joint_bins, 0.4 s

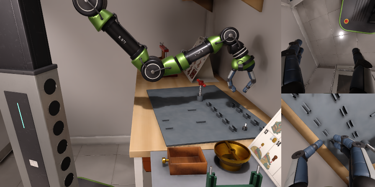R joints 70 34 84 -15 -81 -158, 271 -821 1006, 0 0 -100, 7 100 0, 27, tips 0 -23 146, 12 22 147, -12 22 147. L joints 0 -43 129 0 -109 0, 191 220 796, 30 0 -95, -95 0 -30, 126, tips 0 75 145, 12 -74 147, -12 -74 147. Torso joints 651. Base. Camera -709 -745 1339, 86 35 -36, 36 -93 -4

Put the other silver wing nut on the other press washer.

128 128 127 128 128 128 55 128 128 128 128 128 128 128 128 128 128 128 128 128 128 128 255 128 128 128 128 128 128 128 128 128 128 104 132 97
